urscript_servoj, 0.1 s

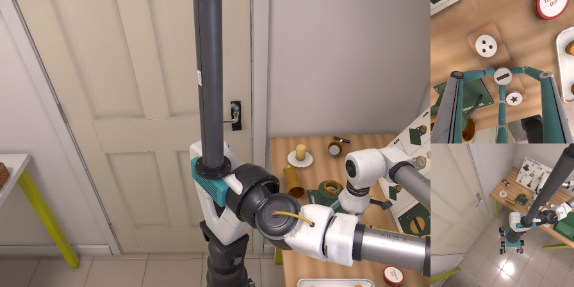R joints 120 65 -119 136 -86 79 67, 315 -209 27, 0 0 -100, -100 -1 0, 44, tips 0 -26 200, 25 15 199, -25 14 199. Torso joints 326. Base. Camera -338 -556 985, 40 65 -65, 81 -58 -7
servoj([2.1008, 1.1372, -2.0849, 2.3722, -1.4953, 1.3822, 1.1726])
rq_move(192)
set_thumb([0.000, -0.026, 0.200])
set_index([0.025, 0.015, 0.199])
set_middle([-0.025, 0.014, 0.199])
set_torso([0.326])
set_base([0.000, 0.000, 0.0000])

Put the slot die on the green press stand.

rq_move(217)
set_thumb([0.000, -0.020, 0.200])
set_index([0.021, 0.013, 0.199])
set_middle([-0.021, 0.013, 0.199])
set_base([0.000, 0.000, -0.0001])
